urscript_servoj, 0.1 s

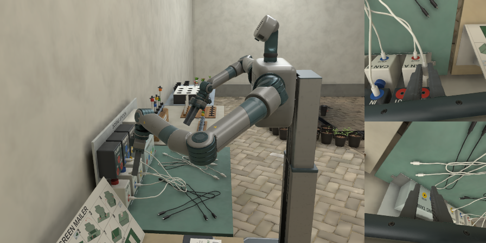R joints 68 88 -92 126 70 -36 8, 498 -399 195, 47 34 -81, -58 81 0, 25. L joints 63 49 -63 101 63 -91 53, 660 324 209, 23 3 -97, -13 99 0, 13. Torso joints 826. Base. Camera 288 1671 887, 11 -94 -31, -99 -11 -3
servoj([1.1941, 1.5402, -1.6119, 2.2038, 1.2166, -0.6279, 0.1383]) # right
rq_move(205) # right
servoj([1.1005, 0.8484, -1.0961, 1.7697, 1.1031, -1.5946, 0.9332]) # left
rq_move(228) # left
set_torso([0.826])
set_base([0.000, 0.000, 0.0000])

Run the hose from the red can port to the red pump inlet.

servoj([1.1942, 1.5411, -1.6117, 2.2049, 1.2170, -0.6279, 0.1380]) # right
servoj([1.1395, 0.8012, -1.1121, 1.6485, 1.1216, -1.5480, 0.7403]) # left
rq_move(254) # left
set_base([0.000, 0.000, -0.0002])
